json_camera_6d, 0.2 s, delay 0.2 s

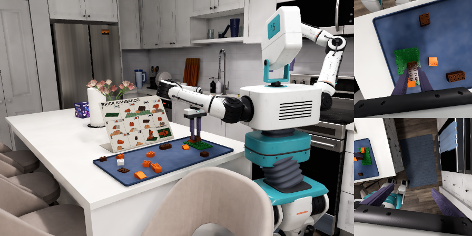R 597 -277 1640, 2 98 22, 94 -9 32, 128. L 107 107 1647, 3 98 22, -84 14 -52, 30. Base. Camera 527, -2 -98 -22
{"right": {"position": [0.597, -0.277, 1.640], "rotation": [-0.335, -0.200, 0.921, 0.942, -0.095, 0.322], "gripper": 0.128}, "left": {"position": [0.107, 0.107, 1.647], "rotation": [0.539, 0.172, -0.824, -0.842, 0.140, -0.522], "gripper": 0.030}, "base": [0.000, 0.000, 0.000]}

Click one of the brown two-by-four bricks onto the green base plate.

{"right": {"position": [0.596, -0.277, 1.640], "rotation": [-0.335, -0.200, 0.921, 0.942, -0.095, 0.322], "gripper": 0.128}, "left": {"position": [0.107, 0.123, 1.652], "rotation": [0.539, 0.173, -0.824, -0.842, 0.140, -0.521], "gripper": 0.000}, "base": [0.000, 0.000, 0.000]}
